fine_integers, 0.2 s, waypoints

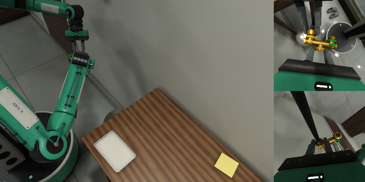R 478 -147 126, 32 67 -67, -74 62 27, 30. L 492 -73 128, -29 -34 -90, -77 64 0, 33. Camera 183 -947 891, 39 48 -78, 77 -63 0
47758,-14728,12550,-8989,22616,7276,3033,49163,-7305,12778,11574,-24518,2668,3294

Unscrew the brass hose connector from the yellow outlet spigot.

47685,-14814,12572,-10491,21014,2788,1716,49192,-7266,12823,11669,-24504,2722,1743
